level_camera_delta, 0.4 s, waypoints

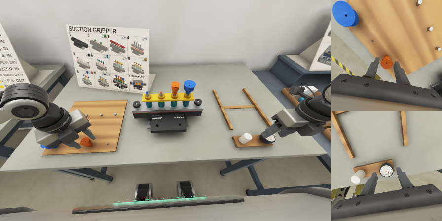R 390 365 178, 0 100 0, 100 0 5, 53. L -293 382 159, 0 100 0, 73 0 68, 41. Base. Head -3 52. Camera 423, 0 79 61, 100 0 0

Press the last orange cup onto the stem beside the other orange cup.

R499499500 L500508500500500500501 B500500500 E500500
